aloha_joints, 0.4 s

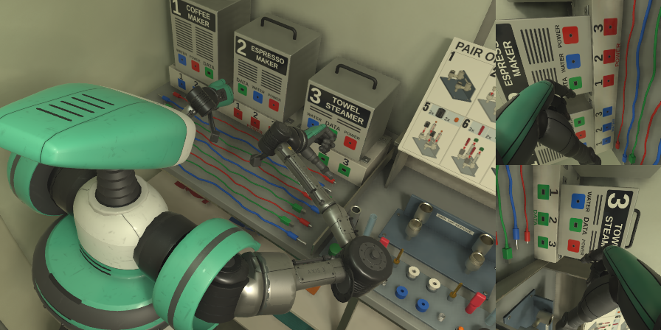R joints 74 39 -68 116 18 -99 13, 546 -166 202, 36 -70 -62, 89 46 -1, 72, tips 15 -12 123, 15 105 124, 6 44 75, -10 40 66, -21 39 60. L joints 34 17 -21 115 -14 -91 -26, 564 253 173, 30 73 -61, -92 38 0, 72, tips 15 12 123, 15 -106 124, 6 -43 74, -10 -41 66, -21 -39 60. Torso joints 291. Base. Camera -245 -467 983, 58 41 -71, 61 -79 4
[0.588, 0.303, -0.365, 2.003, -0.252, -1.585, -0.448, 0.75, 0.015, 0.012, 0.123, 0.015, -0.106, 0.124, 0.006, -0.043, 0.074, -0.010, -0.041, 0.066, -0.021, -0.039, 0.060, 1.286, 0.674, -1.181, 2.027, 0.309, -1.725, 0.223, 0.75, 0.015, -0.012, 0.123, 0.015, 0.105, 0.124, 0.006, 0.044, 0.075, -0.010, 0.040, 0.066, -0.021, 0.039, 0.060, 0.291, 0.000, 0.000, 0.000]

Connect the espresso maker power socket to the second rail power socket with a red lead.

[0.574, 0.320, -0.343, 2.001, -0.246, -1.571, -0.445, 0.66, 0.015, 0.005, 0.124, 0.015, -0.099, 0.125, 0.006, -0.043, 0.075, -0.010, -0.041, 0.066, -0.021, -0.039, 0.059, 1.277, 0.641, -1.200, 1.995, 0.278, -1.743, 0.249, 0.64, 0.015, -0.005, 0.124, 0.015, 0.093, 0.125, 0.006, 0.044, 0.075, -0.010, 0.040, 0.066, -0.021, 0.039, 0.060, 0.291, 0.000, 0.000, 0.000]
